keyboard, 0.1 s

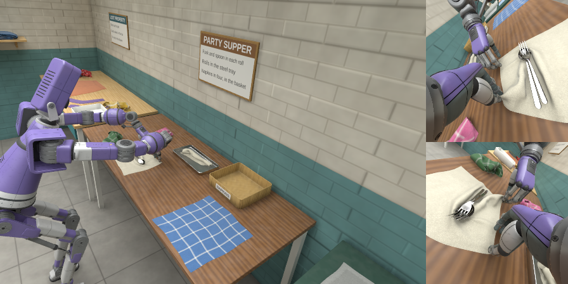R -298 909 1461, 3 100 3, -57 -1 82, 41, tips 15 19 125, 21 75 125, 4 74 125, -12 75 121. L -401 892 1575, 8 99 7, -84 3 54, 0, tips 11 -40 124, 21 -49 125, 4 -51 126, -13 -47 122. Base. Camera 937, 3 46 89, 100 -7 0

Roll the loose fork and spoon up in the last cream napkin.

R> f3 L> f1
